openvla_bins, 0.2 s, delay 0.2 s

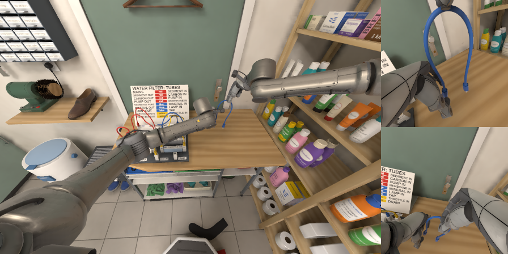R 198 -141 672, -34 63 70, 22 -67 71, 0, tips 19 45 123, 19 59 125, 7 48 68, -12 47 60. L 151 -29 795, 31 70 65, -15 71 -69, 20, tips 16 -25 122, 17 -76 124, 7 -47 80, -10 -44 72. Base. Head 3 43. Camera 1533, 0 -73 -69

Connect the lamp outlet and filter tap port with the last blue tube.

128 128 128 128 128 128 0 128 128 128 128 128 128 128 128 128 128 128 128 128 128 128 128 128 128 30 129 126 128 129 130 128 128 128 128 128 128 128 128 128 128 128 128
